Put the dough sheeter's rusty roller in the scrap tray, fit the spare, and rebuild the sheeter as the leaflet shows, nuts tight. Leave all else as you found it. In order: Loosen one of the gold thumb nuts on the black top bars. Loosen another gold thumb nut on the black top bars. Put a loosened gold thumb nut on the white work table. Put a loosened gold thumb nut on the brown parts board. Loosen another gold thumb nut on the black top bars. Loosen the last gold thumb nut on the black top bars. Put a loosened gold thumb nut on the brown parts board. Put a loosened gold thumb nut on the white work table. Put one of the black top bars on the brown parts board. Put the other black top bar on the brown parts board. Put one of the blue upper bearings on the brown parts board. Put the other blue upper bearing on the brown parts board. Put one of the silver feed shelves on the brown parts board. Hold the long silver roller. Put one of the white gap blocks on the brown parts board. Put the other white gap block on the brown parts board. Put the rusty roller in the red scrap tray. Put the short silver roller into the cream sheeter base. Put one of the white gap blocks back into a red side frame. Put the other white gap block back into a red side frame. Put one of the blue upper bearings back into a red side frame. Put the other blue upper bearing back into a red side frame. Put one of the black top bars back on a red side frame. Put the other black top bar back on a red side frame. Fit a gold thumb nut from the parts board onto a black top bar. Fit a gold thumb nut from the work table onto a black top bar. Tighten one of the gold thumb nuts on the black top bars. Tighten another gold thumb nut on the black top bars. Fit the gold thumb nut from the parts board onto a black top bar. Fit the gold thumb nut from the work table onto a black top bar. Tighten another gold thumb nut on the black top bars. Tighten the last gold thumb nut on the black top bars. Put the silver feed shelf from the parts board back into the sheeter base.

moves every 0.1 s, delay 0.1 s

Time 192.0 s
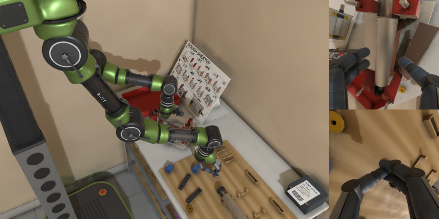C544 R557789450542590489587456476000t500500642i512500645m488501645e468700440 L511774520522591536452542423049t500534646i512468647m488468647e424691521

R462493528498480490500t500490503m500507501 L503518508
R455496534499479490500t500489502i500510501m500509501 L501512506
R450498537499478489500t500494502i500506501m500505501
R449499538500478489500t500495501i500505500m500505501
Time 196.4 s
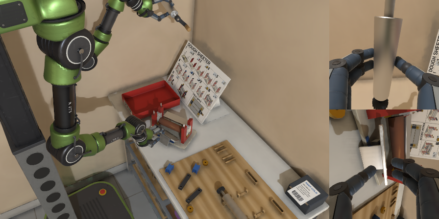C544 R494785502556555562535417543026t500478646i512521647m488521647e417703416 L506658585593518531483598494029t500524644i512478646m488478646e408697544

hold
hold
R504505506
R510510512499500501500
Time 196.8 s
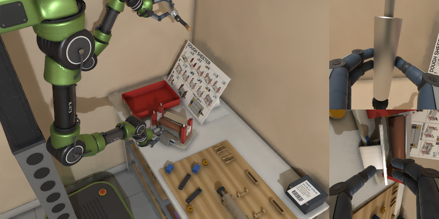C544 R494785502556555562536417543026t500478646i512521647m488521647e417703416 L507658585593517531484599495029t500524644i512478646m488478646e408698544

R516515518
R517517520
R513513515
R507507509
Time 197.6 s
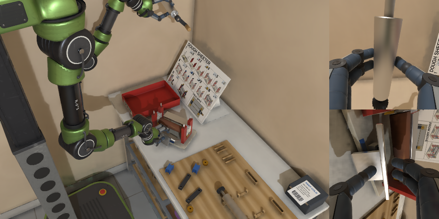C544 R500791509555557561536418543026t500478645i512521647m488521647e425706424 L507658585593517531484599495029t500524644i512478646m488478646e408698544

Rt500504500i500496500m500496500
Rt500505500i500495500m500495500
Rt500505500i500495500m500495500
Rt500505500i500495500m500495500
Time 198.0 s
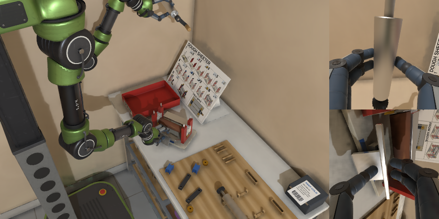C544 R500791509555557561536418543019t500481645i512517647m488517647e425706425 L507658585593517531484599495029t500524644i512478646m488478646e408698544

Rt500505500i500495500m500495500
Rt500505500i500495500m500495500
Rt500505500i500495500m500495500
Rt500505500i500495500m500495500
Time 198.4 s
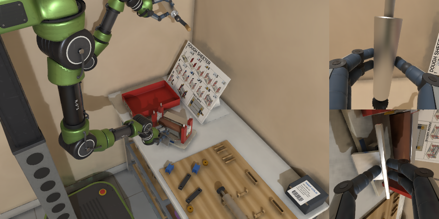C544 R500791509555557561536418543008t500487645i512512647m488512647e425706425 L507658585593517531484599495029t500524644i512478646m488478646e408698544

R499498498t500505500i500499500m500500499
R496491494t500505498i500495498m500495498
R495482488500501500500t500514492i500488494m500487494
R499476481498507502500t500523486i500481490m500480491
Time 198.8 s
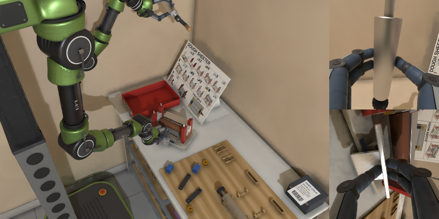C544 R500790508555557561536418543005t500489646i512510647m488511647e424706424 L507658585593517531484598495029t500524644i512478646m488478646e408698544

R507476474496513504500t500524485i500480490m500480490
R519480469494518507500
R529484464494520508500t500523487
R536486461494521509500
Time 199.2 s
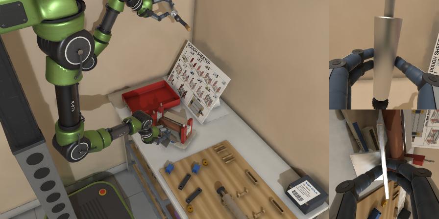C544 R503783500560562551546422541002t500491644i512509646m488509646e420705421 L506658585593517531484599495029t500524644i512478646m488478646e408698544

R539487458494522510500
R539487458494522510500
R538486458494521510500
R536486459495521511500
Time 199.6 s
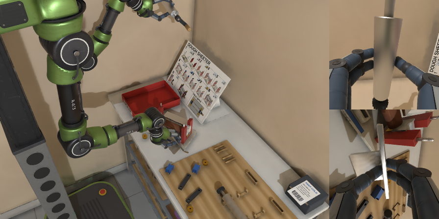C544 R516779487562572532563430533002t500491644i512509646m488509646e422706426 L507658585593517531484599495029t500524644i512478646m488478646e408698544

R536487460496521511500
R536489461497522511500
R536492462497522511500
R537495463498522511500
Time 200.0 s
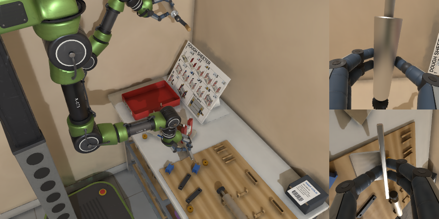C544 R527776474558580515578440520002t500491644i512509646m488509646e430706432 L507658585593517531484599495029t500524644i512478646m488478646e408698544

R538499463498522511500
R540506463499522510500
R542512464500522510500
R544520466500521508500
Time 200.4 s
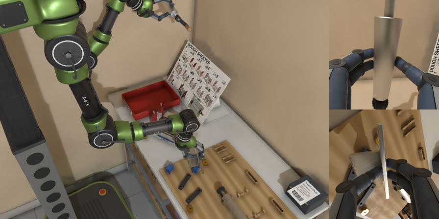C544 R540777462550587500587450500002t500491644i512509646m488509646e443706437 L507658585593517531484599495029t500524644i512478646m488478646e408698544

R544526469501520507500
R537530475501518504500
R528530481501516502500
R516526489500511500500
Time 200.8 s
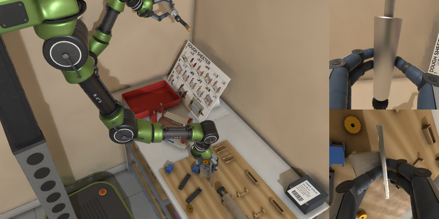C544 R554786452542590491588457481002t500491644i512509646m488509646e463702439 L507658585593517531484598495029t500524644i512478646m488478646e408698544

R506519495
R500511498
hold
hold
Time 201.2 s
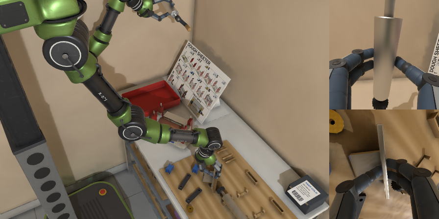C544 R557792450541590488587457474002t500491644i512509646m488510646e471698440 L507658585593517531484598495029t500524644i512478646m488478646e408698544

R499499500
hold
hold
R499499500t500512495i500489496m500490496
Rt500501500i500499500m500499500
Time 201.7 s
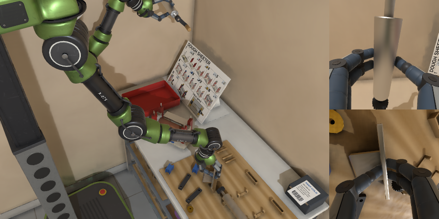C544 R557793450541590488587457474002t500491644i512509646m488509646e471698440 L507658585593517531484599495029t500524644i512478646m488478646e408698544

Rt500499500i500501500m500501500
Rt500498500i500503500m500503500
Rt500497499i500504499m500503499
Rt500492500i500508500m500508500
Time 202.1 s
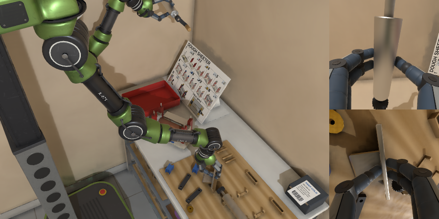C544 R557793450541590488587457474007t500488645i512511647m488512647e471698440 L507658585593517531484599495029t500524644i512478646m488478646e408698544

Rt500491500
Rt500494500
Rt500497500
Ri500501500
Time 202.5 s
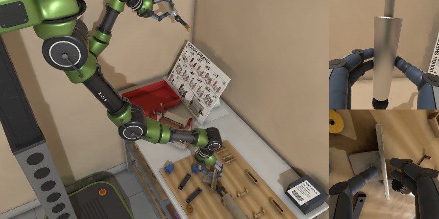C544 R557793450541590488587457474023t500479645i512519647m488519647e471698440 L507658585593517531484599495029t500524644i512478646m488478646e408698544

R496493500t500500501
R491481502
R485471509501500502500t500499501i500502500m500501500
R481465520502500506500t500499500
R479465534503501510500t500498500m500502500
